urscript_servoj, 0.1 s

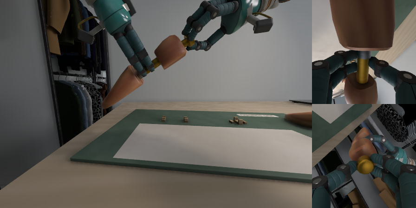R joints 135 89 -96 111 -20 45 60, 489 -86 248, 4 87 -49, -82 31 49, 19, tips 0 -18 145, 12 18 146, -12 18 147. L joints 151 72 -105 128 -96 42 101, 495 27 185, 44 -47 -76, 90 20 39, 13, tips 0 14 145, 12 -16 145, -12 -16 145. Torso joints 347. Base. Head 0 10. Camera 184 0 145, 98 0 -18, 0 -100 0
servoj([2.3575, 1.5598, -1.6835, 1.9422, -0.3529, 0.7852, 1.0490]) # right
rq_move(216) # right
set_thumb([0.000, -0.018, 0.145]) # right
set_index([0.012, 0.018, 0.146]) # right
set_middle([-0.012, 0.018, 0.147]) # right
servoj([2.6338, 1.2596, -1.8326, 2.2378, -1.6735, 0.7318, 1.7659]) # left
rq_move(229) # left
set_thumb([0.000, 0.014, 0.145]) # left
set_index([0.012, -0.016, 0.145]) # left
set_middle([-0.012, -0.016, 0.145]) # left
set_torso([0.347])
set_base([0.000, 0.000, 0.0000])
set_head([0.0001, 0.1762])

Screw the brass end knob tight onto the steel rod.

servoj([2.4329, 1.5721, -1.7730, 1.9726, -0.3413, 0.7348, 1.5076]) # right
rq_move(246) # right
set_thumb([0.000, 0.001, 0.136]) # right
set_index([0.012, 0.003, 0.140]) # right
set_middle([-0.012, 0.000, 0.140]) # right
servoj([2.6355, 1.2615, -1.8312, 2.2388, -1.6729, 0.7315, 1.7683]) # left
rq_move(255) # left
set_thumb([0.000, -0.018, 0.126]) # left
set_index([0.012, 0.008, 0.135]) # left
set_middle([-0.012, 0.014, 0.128]) # left
set_base([0.000, 0.000, -0.0003])
set_head([-0.0014, 0.1766])
